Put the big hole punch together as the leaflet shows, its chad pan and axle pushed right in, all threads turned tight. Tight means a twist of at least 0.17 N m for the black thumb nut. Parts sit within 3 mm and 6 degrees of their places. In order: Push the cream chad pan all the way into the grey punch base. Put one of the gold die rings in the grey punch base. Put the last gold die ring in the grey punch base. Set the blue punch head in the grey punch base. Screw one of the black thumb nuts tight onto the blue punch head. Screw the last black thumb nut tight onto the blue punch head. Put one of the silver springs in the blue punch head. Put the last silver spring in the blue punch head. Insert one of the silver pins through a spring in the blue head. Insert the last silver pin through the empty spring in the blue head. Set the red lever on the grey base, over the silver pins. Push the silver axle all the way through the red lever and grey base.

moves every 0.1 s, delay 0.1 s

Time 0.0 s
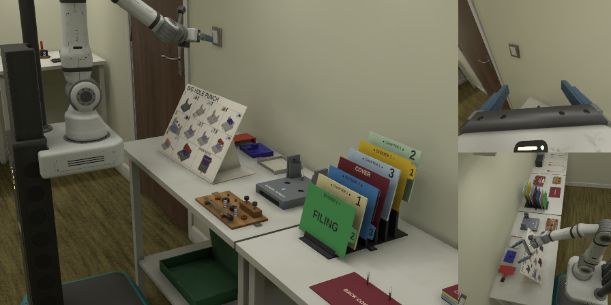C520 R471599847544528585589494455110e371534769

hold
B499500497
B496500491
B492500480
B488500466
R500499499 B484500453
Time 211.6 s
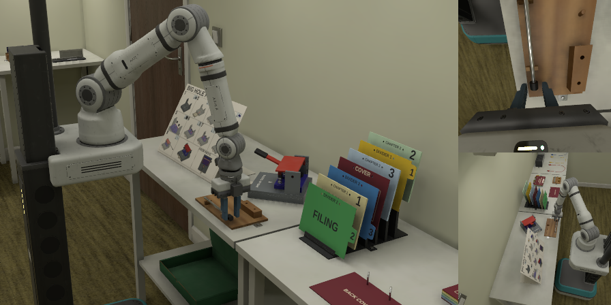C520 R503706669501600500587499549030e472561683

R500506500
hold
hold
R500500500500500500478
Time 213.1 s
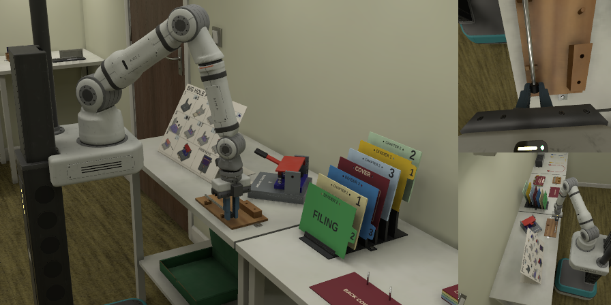C520 R504705669502600499588499547016e471560684

R511474497496514488500
R515476497496514487500
R519479496497514486500
R522482495498513485500
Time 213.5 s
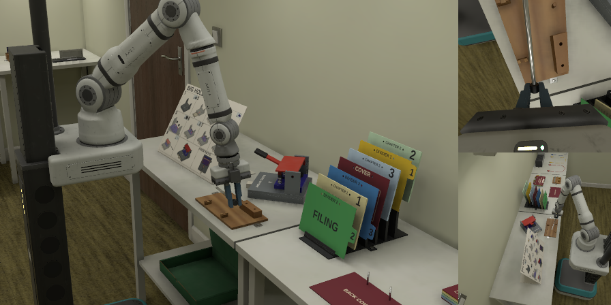C520 R507694668517598492594486532016e465551687

R525485495499513485500
R526488496500512485500
R528490496502512485500
R529492496503512484500
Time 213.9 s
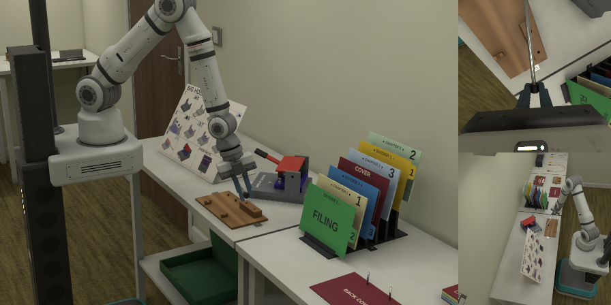C520 R517688666535593485593467515016e463549689

R530493495503512484500
R529494496504512484500
R529494496505512484500
R529494496506511484500
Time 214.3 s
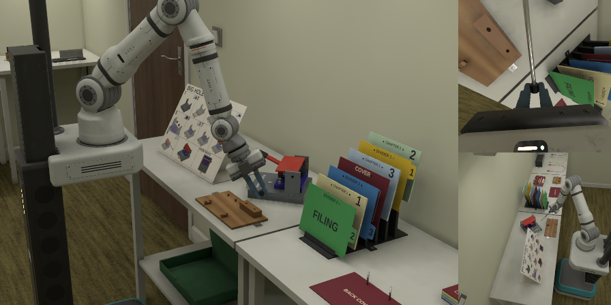C520 R529685664552584482585447498016e465551689

R528498496506510485500
R525502496506508487500
R516511497504505491500
R506518499
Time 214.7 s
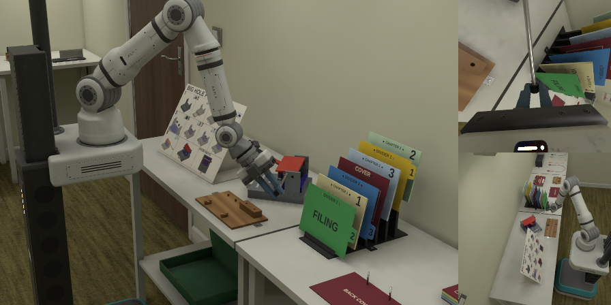C520 R540684662565573480571432482016e469556688

R500515500
R499506500
R499500500
hold
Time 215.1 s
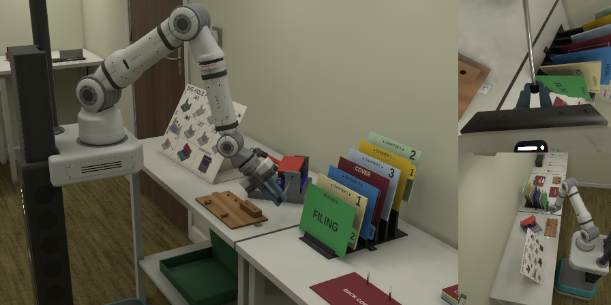C520 R542689662568571480568430479016e473561686

hold
hold
hold
R501500505
R503500510
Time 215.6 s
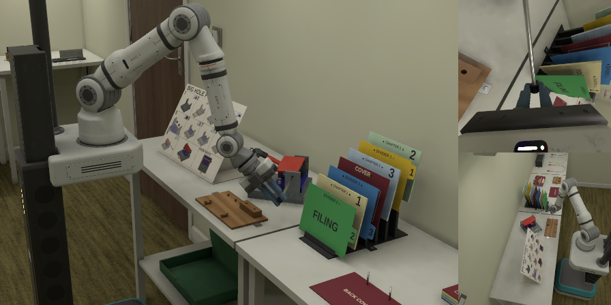C520 R542689662567571480568430480016e473561686

R503500511500501500500
R502499508
hold
hold
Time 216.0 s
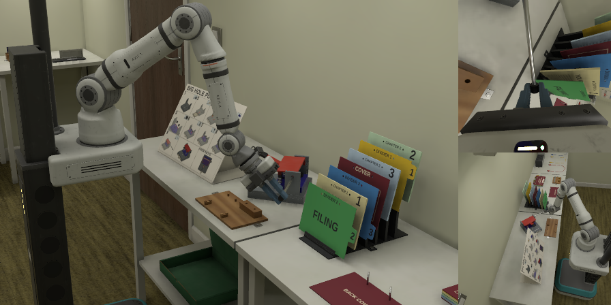C520 R543689666567571479568430479016e474561689

R500500500
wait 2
R503500509
R505500517
R507500523
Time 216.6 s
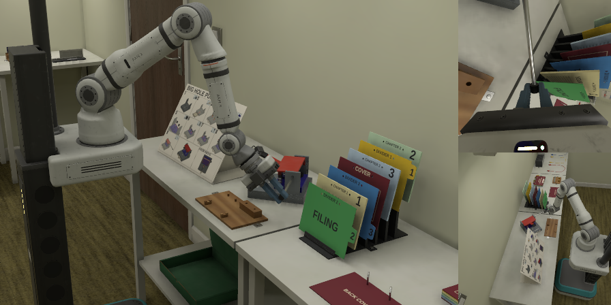C520 R544689668567571479568430479016e474561690

R506499523
R506499521
R505499517
R503500511
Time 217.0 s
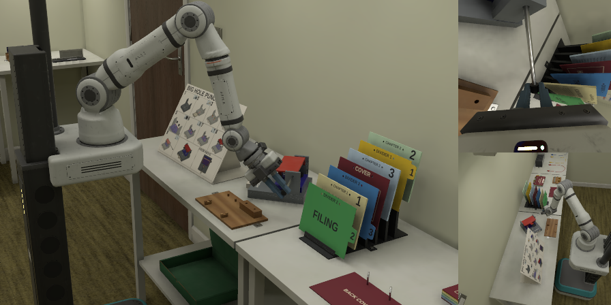C520 R546689677567571479568430479016e476561696

R501500504
hold
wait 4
R502500509
R505500519
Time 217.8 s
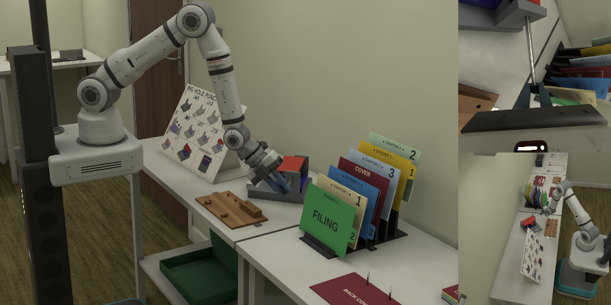C520 R547689678567571479568430479016e477561698

R507499525
R507499524
R506500523
R506500524
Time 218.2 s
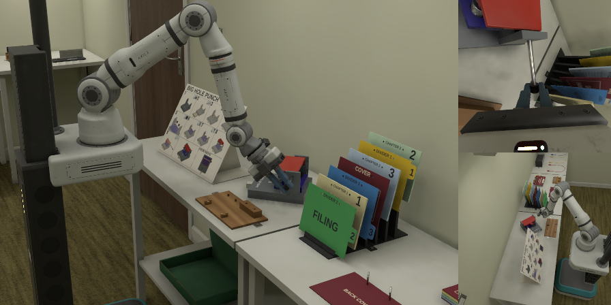C520 R549689687567571479568430479016e478561704

R507500524
R507499523
R505500518
R503500513
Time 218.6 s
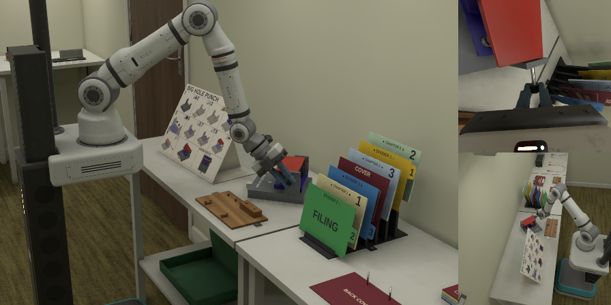C520 R553689697567571479568430479016e479561712

R502500509
R502500507
hold
hold
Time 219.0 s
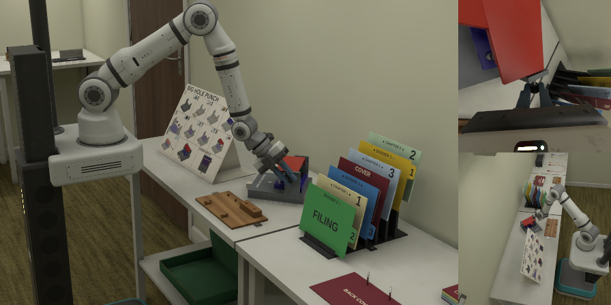C520 R553689701567571479568430479016e480562714

R500500500
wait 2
R501500504
R502500507
R503499509
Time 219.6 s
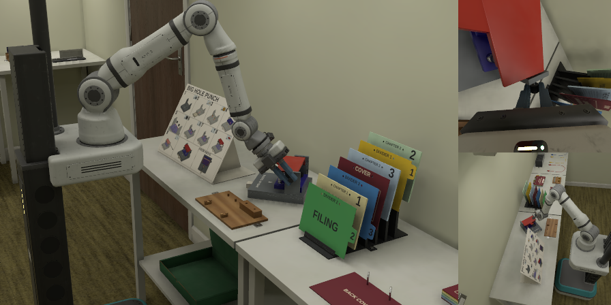C520 R554689702567571479568430479016e480562715

R502499508
hold
hold
hold
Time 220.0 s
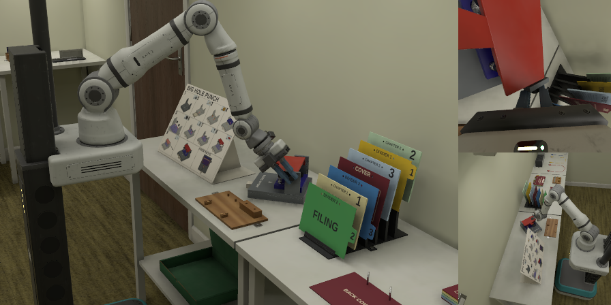C520 R555689705567571479568430479016e480562717

R501500501
hold
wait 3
R501500502500500500510
hold
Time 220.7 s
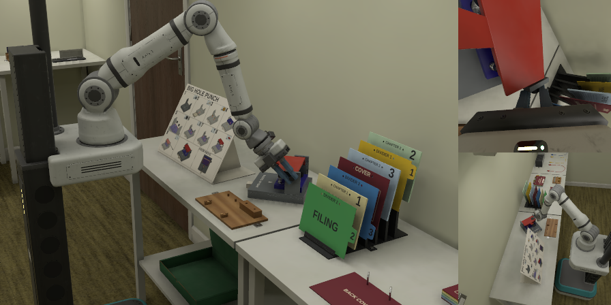C520 R555689705567571479568430479016e480562717

hold
hold
R499501502
hold
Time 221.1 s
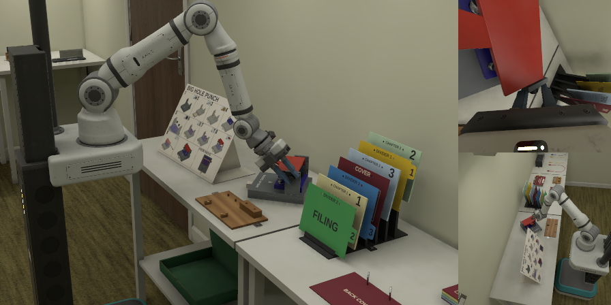C520 R555689704567571479568430479026e480562717

hold
R490487499
R482472496
R484457491
R491453488
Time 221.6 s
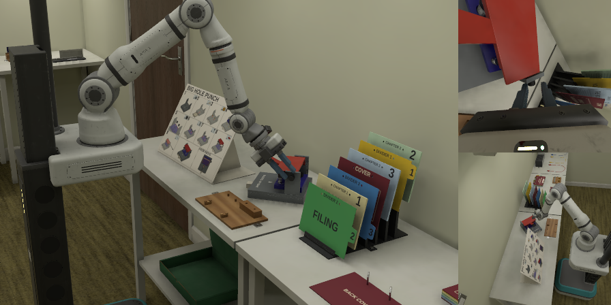C520 R550682704567571479568430479026e476557716

R497459489
R498469492
R498483495
hold
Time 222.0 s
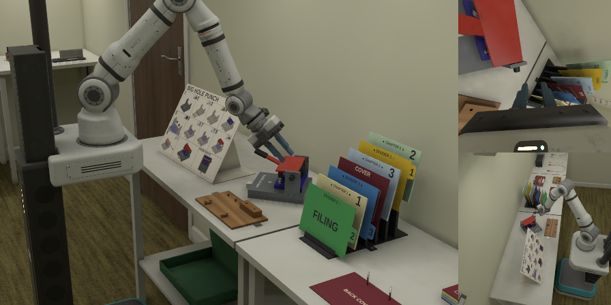C520 R549667700567571479568430479026e465545714

hold
hold
hold
hold
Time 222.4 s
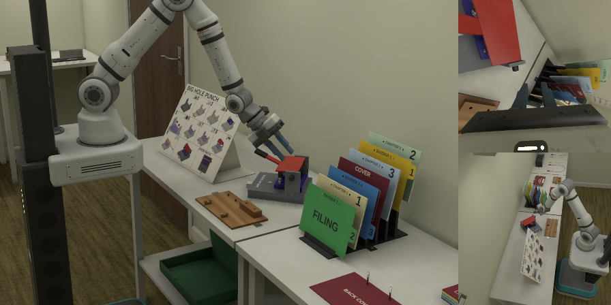C520 R548666699567571479568430479026e464544714

hold
hold
hold
hold
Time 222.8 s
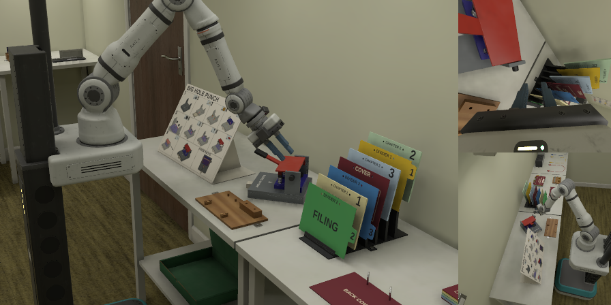C520 R548666699567571479568430479026e464544714

hold
hold
hold
hold
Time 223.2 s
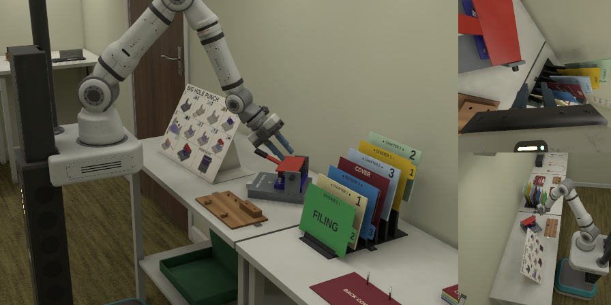C520 R548666699567571479568430479026e464544714

done
